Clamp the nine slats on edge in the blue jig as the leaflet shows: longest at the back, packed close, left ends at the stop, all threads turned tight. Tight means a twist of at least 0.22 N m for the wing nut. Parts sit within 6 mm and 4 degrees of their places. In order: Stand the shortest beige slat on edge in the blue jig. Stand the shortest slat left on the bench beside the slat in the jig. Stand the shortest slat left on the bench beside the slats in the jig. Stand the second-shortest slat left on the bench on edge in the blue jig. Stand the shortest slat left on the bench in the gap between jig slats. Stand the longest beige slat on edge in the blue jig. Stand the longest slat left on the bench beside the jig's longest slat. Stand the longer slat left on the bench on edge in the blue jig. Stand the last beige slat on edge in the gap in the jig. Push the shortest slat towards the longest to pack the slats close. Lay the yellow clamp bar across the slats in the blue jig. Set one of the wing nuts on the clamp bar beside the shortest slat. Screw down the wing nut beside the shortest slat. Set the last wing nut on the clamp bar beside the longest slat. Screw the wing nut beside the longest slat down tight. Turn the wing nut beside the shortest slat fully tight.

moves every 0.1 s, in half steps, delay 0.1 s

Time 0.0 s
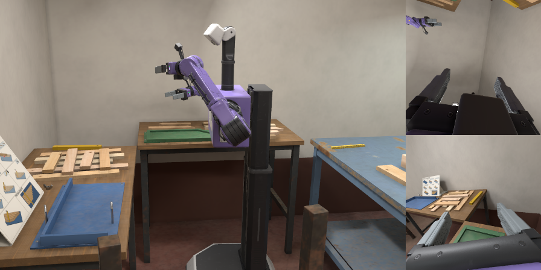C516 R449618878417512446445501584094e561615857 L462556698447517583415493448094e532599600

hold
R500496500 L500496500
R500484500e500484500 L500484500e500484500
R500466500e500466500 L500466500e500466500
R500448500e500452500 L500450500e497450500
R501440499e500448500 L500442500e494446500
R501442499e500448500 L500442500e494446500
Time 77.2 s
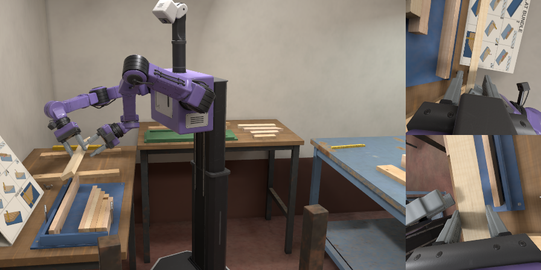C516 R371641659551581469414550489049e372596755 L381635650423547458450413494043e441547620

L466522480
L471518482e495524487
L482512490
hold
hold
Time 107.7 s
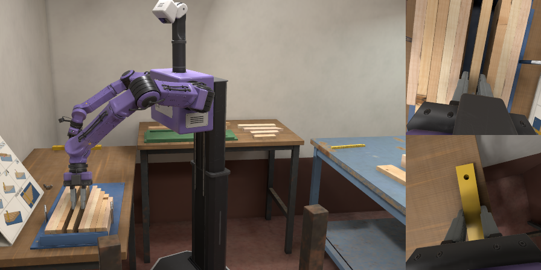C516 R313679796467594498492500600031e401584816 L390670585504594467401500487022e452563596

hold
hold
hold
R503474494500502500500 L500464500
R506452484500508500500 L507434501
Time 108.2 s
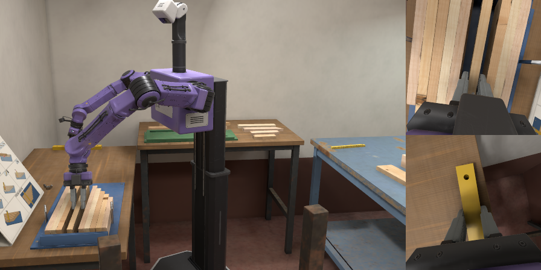C516 R314679796467594498492500600031e401584816 L390670585504594467401500487022e452563596

R515440457500518500500 L536434502503500506500
R526444429500528500500 L572464503506500514500
R531458406500536500500 L596490501511502521500
R530472398500540500500 L605502500513502525500
R533482395500540500500 L608506503514502529500
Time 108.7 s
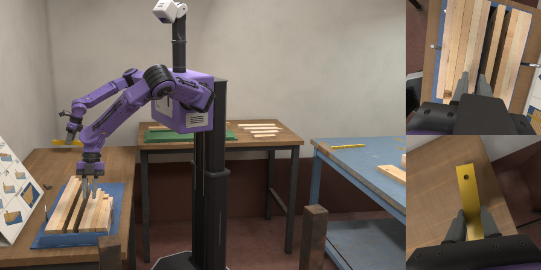C516 R318668783467594504512500599031e403581818 L403660585495596471401491488022e465553590

R534482396500540500500 L607506507514502529478
R536478398500542500500 L597516509513502528500
R537472396500542500500e458524462 L580532507511502524500
R537468393500540500500 L543556504508502515500
R536468395500540497500 L510570501
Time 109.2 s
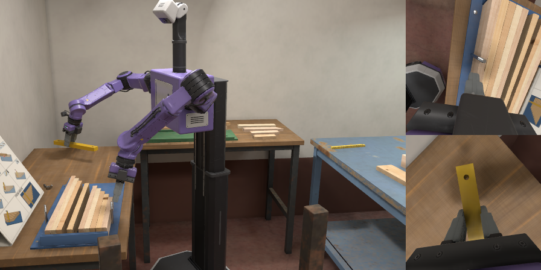C516 R325663761469594513541500591031e396584812 L423662586475595480405472488000e498555579

R533466395500540497500 L491570498
R534464396500540497500 L487556499
R536462398500540500500 L483532498
R538460402500540500500 L477512495
R533466419500532500500 L470502494
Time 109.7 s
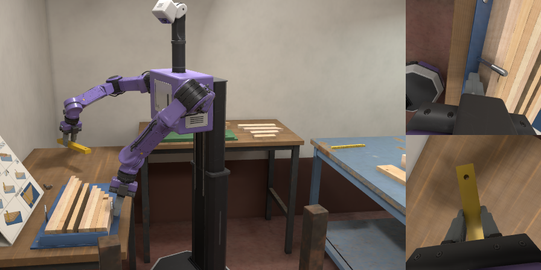C516 R334655735477594523570500571031e384588799 L423676586472594482405470488000e493563577

R522474439500524500500 L466500496
R511488467 L462500495
L462498495
L466498496
L471498496
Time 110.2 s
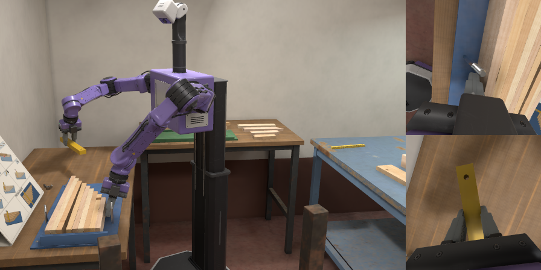C516 R338650724480594526579500561031e378588788 L416676585472594482405470488000e486563579

L480498498
L493498499
L504492501
R497500500 L517484502
L521468503
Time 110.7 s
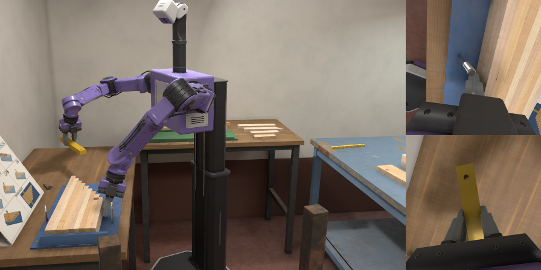C516 R338650724480594526579500561031e378589789 L413676585473595482405470488000e483563579

L521452503
L514434502
L511424502
L518416510
L529416521
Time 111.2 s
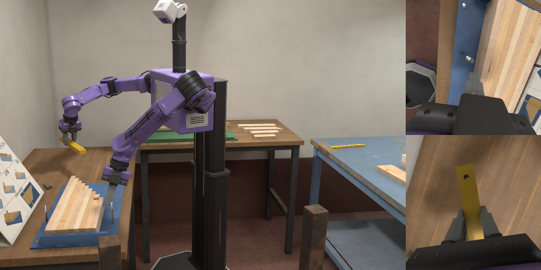C516 R338650725480594526579500561031e378588789 L417664585472594482406469488000e493556579

L540432531e568478508
L544456532
L532480521
L515492511
L503500503
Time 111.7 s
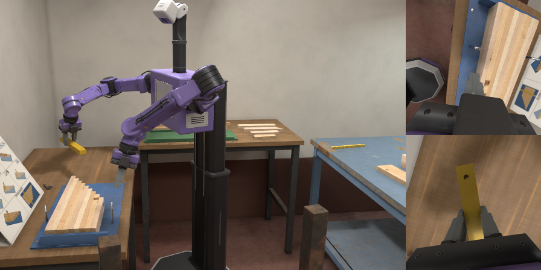C516 R338650725480594526579500561031e378589789 L425650591471594482406469488000e506551581

hold
hold
hold
hold
B500500502
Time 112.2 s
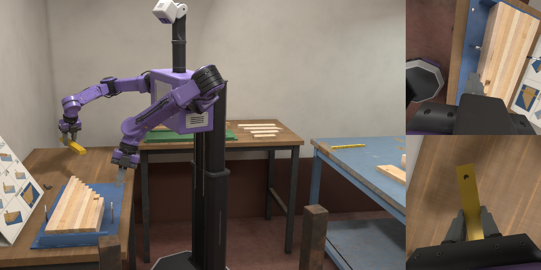C516 R338650725480594526579500561031e378589789 L425650591472594482406470488000e507551581

B500500508
B500500518
B500500528
R503498497 L504500498 B500500537
B500500546
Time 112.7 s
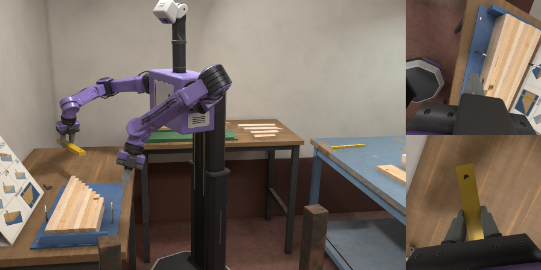C516 R338651718479594525576500565031e374589783 L431650589473594481406470483000e513551582

R501498496 B500500553
B500500560
B500500566
L503500500 B500500571
B501500575
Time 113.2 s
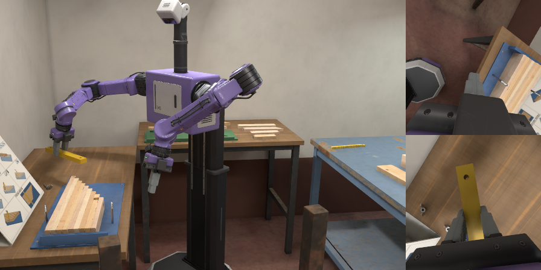C516 R340650682473594519559500581031e362589758 L461650579478594475413470462000e539551590

B501500579
R501500499 B500500581
B500500582
L501498501 B501500581
B501500580
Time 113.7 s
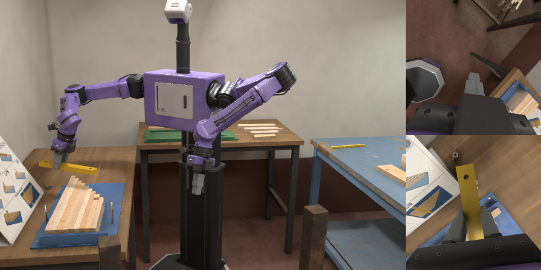C516 R353651644469594512535500594031e353589719 L497651577486594470426470440000e572551611

B500500578
B500500574
B500500569
B500500564
R499498501 B501500557
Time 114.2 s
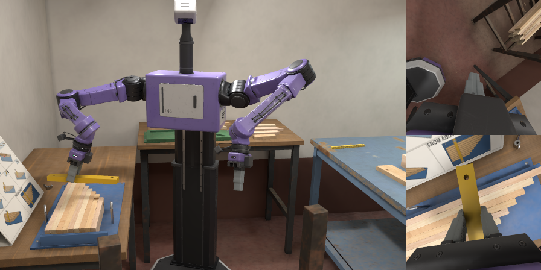C516 R380651606467594502505500600031e356589681 L538650587495594467448470420000e597551639

B501500549
L499500499 B500500542
R499500501 B500500534
B500500524
R497498503 L497498500 B500500514
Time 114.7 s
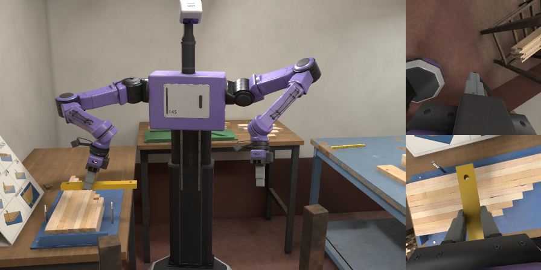C516 R399650590467594496489500599031e364589658 L558650596501594467462470413000e608551660

L496500499
hold
hold
R500500500
hold
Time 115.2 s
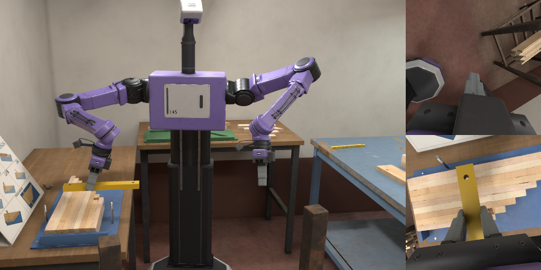C516 R400650589467594496487500599031e365588656 L559650597501594467463470412000e609551663

hold
hold
R497500497
R487498485
R472498469
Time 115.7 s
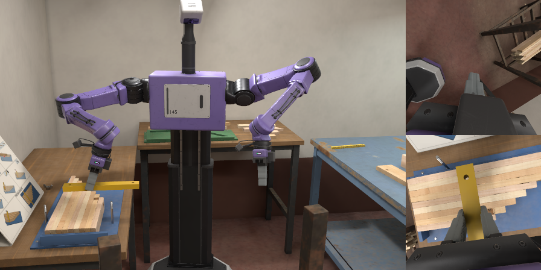C516 R400651589467594496487500599031e365589656 L559651597501594467463470412000e609551663

R455498448
R444500433
R438504428
R443508432
R456516450
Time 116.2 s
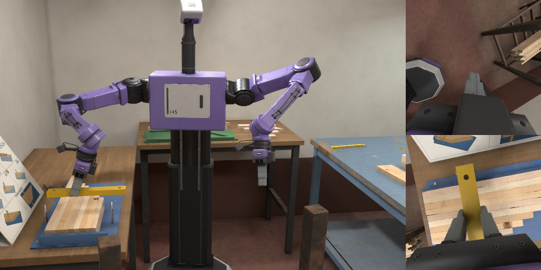C516 R388651576468595497487499599031e367588652 L559651597501594467463470412000e609551663

R473522470
R489518488
R496508496500500500500
R500500500
hold
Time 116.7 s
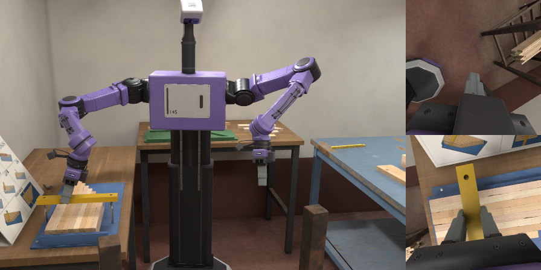C516 R384655570467594496487500599031e370590649 L559650597501594467463470412000e609551663

hold
R500504500
R500508503499500499500
R500514503
R500520503
R500526500
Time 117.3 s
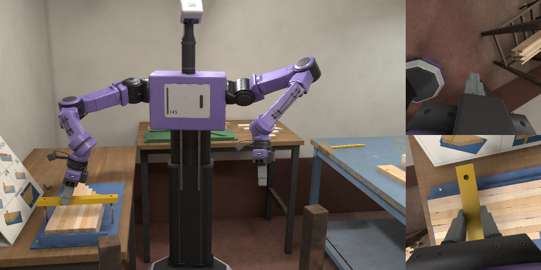C516 R384656571468595496487500599031e370591650 L559651597501594467463470412000e609551663

R500530500
R500522500
hold
hold
hold
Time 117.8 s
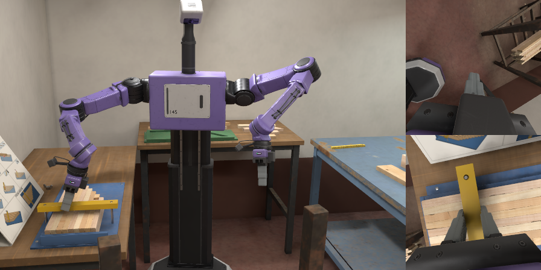C516 R384661571468595496487500599031e370593649 L559651597501594467463470412000e609551663

R501510501
R501522501
R501522501
R500514500
hold
R500500500500500500515
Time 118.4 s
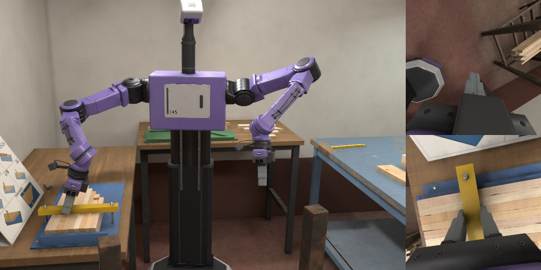C516 R384665571468595496487500599031e371594649 L559651597501594467463470412000e609551663

R500500500
hold
hold
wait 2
R495470509
R485444519494502500500
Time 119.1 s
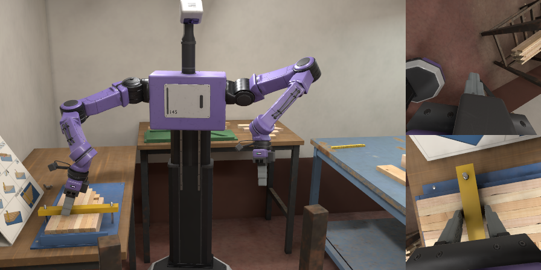C516 R384665571468595496487500599046e371594649 L559651597501594467463470412000e609551663

R464442546484506499500
R446462572476510500500
R432488593475512501500
R429504600477512501494
R430514604483512498500
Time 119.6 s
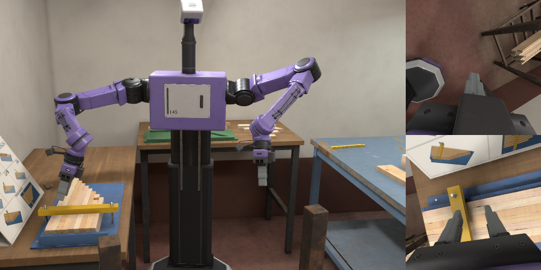C516 R375656582467593485492513599046e359589665 L559651597501594467463470412000e609551663

R434516605488514495500
R436516607494514492500
R439516609499514489500
R438514611505514486500
R439514612509514484500e506452589
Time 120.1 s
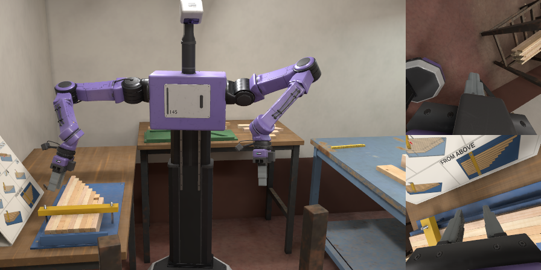C516 R360659606469593480503522597040e352581693 L559651597501594467463470412000e609551663

R441512613512512484500
R442510615515512481500
R443510613514512478500
R443510613514512475500
R445518612514510472500
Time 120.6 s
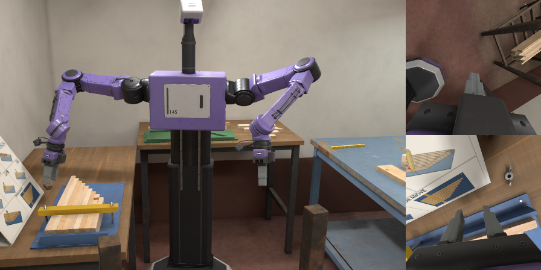C516 R346662633481598491516512598040e354570713 L559651597501594467463470412000e609551663

R449524605511510473500e516480539
R462534581509506478500
R476538554505504486500
R487528526
hold
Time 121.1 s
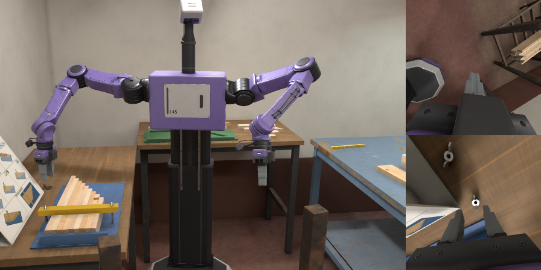C516 R336668654499600499523501597040e358567721 L559650597501594467463470412000e609551663

hold
hold
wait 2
R501502499
hold
hold
